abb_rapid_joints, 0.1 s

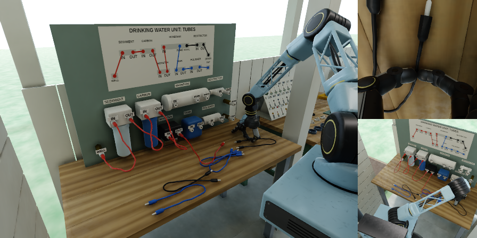R joints 60 55 31 102 -53 38 21, 587 -418 4, -2 -8 -100, 96 -28 0, 0, tips 0 -14 158, 30 125 157, 0 9 160, -30 126 155. Torso joints 536. Base. Camera 8 627 636, 71 -58 -39, -64 -76 -3
MoveAbsJ [59.7,54.8,31.1,102.2,-52.8,37.6,21.0], vmax, fine, tool0;
g_MoveTo 0.0;
Set_thumb [0.0,-13.6,157.8];
Set_index [30.3,124.7,157.1];
Set_middle [0.0,9.3,160.4];
Set_ring [-30.3,126.3,155.4];
Set_torso [535.8];
Set_base [0.0,0.0,0.0];

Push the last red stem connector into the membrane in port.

MoveAbsJ [59.6,54.8,31.0,102.3,-52.9,37.5,21.2], vmax, fine, tool0;
g_MoveTo 4.6;
Set_thumb [0.0,-16.6,157.8];
Set_index [30.3,125.5,156.2];
Set_middle [0.0,14.3,160.3];
Set_ring [-30.3,124.3,156.4];
